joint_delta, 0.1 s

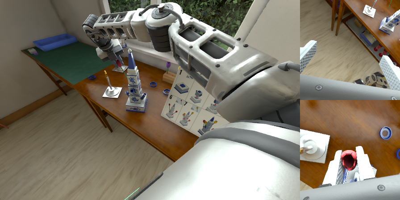R joints 100 8 -115 41 -90 82 45, 650 -190 219, 23 -35 -91, -24 -93 29, 22. L joints 73 126 -30 117 -36 80 -16, 257 373 490, 62 -40 -68, -48 -87 7, 110. Torso joints 462. Base. Head -33 48. Camera 106 -43 513, 56 -36 -74, -54 -84 0

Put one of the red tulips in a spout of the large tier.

R512448488525511554593492 L500500501500501500500500 B500500500
